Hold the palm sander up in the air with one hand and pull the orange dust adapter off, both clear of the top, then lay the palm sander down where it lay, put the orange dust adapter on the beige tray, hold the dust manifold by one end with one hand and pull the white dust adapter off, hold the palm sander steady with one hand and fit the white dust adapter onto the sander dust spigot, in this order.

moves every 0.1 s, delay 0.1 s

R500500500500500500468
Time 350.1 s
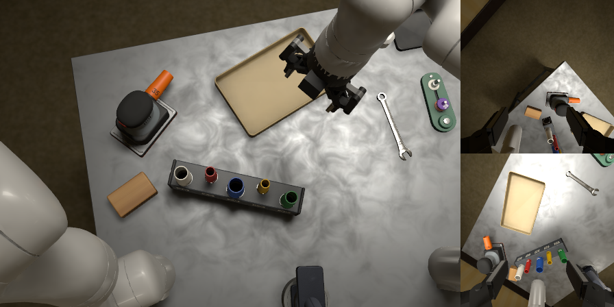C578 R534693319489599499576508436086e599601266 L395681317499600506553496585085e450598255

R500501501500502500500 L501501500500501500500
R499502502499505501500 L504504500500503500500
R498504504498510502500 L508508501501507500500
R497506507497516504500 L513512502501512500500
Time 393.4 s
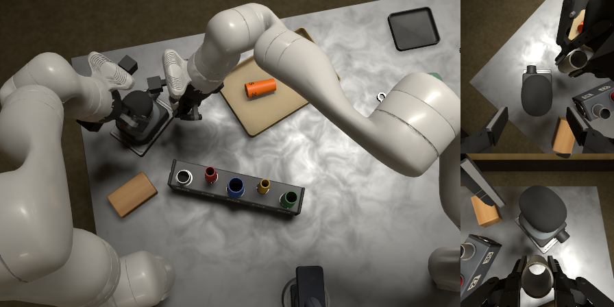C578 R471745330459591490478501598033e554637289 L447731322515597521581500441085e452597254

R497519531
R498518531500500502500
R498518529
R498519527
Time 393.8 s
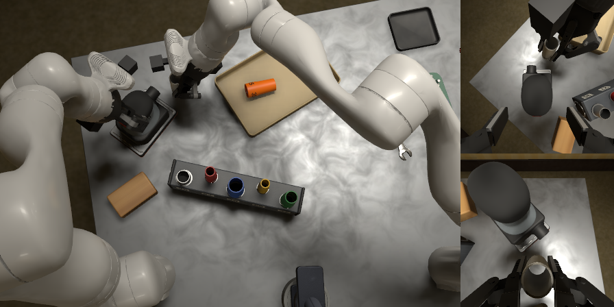C578 R470753344457590490479501598033e553648300 L447731322515597521581500441085e452597254

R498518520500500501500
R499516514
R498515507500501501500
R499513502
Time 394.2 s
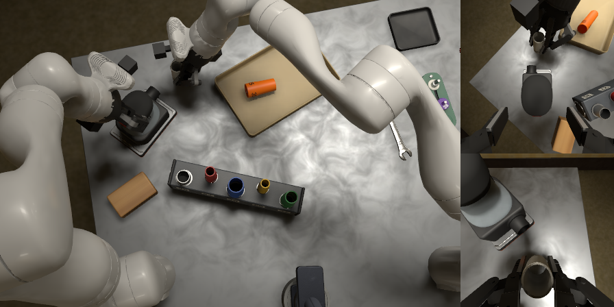C578 R469761353456589489478501598033e552659307 L447731322515597521581500441085e452597254

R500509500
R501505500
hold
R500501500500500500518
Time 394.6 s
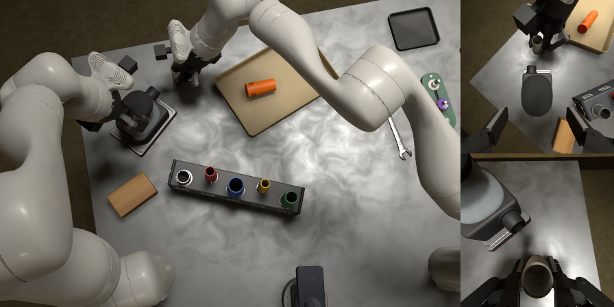C578 R469765354456589490479501598033e552661308 L447731322515597521581500441085e452597254

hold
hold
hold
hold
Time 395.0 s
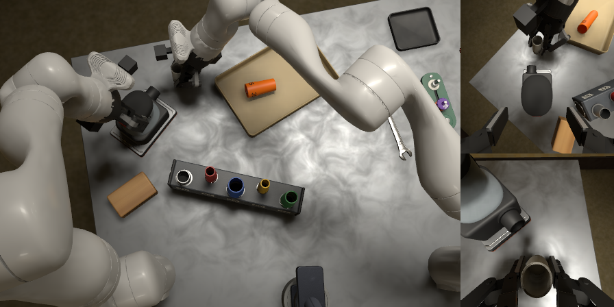C578 R469766354456589490479501598047e552662308 L446731322515597521581500441085e452597254

hold
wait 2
R504492501
R508483502
R513471504502499501500
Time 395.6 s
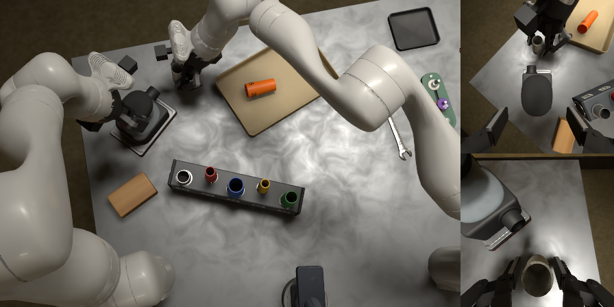C578 R469765354456589489479501598051e552661308 L447731322515597521581500441085e452597254

R516468502503496501500e511472492
R512476501508491501500
R507489498513486502500
R503498495517483502500e513479495
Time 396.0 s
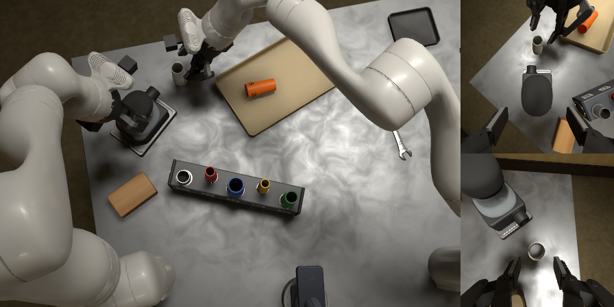C578 R475752355455589493473494596051e557649305 L446731322515596521581500441085e452597254

R501500496519482502500e517480499
R500499496520481502500
R500502495520481501500
R500502496520481500500
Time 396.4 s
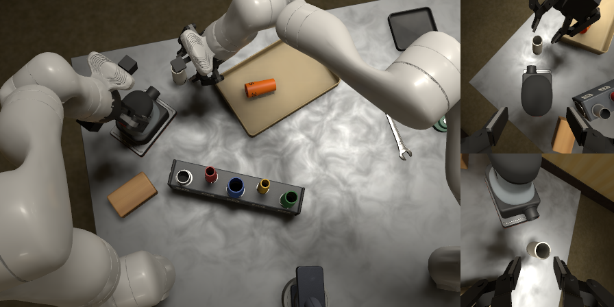C578 R476752353452588504448468579051e563641303 L447731322515596521581500441085e452597254

R501502496521481499500
R500501496521481498500
R500502495521482497500
R500501495521482497500
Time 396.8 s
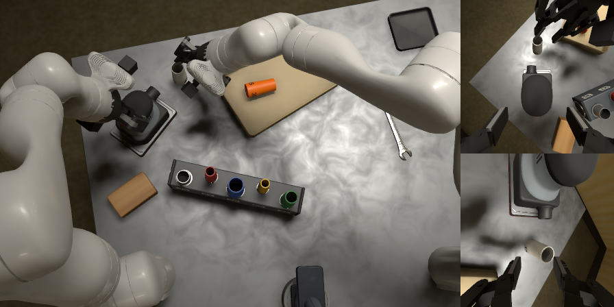C578 R476753352450585517428448547051e565636301 L446731322515597521581500441085e452597254

R501502495521482496500
R501502496521483495500
R500502496521483494500
R500501496521484493500
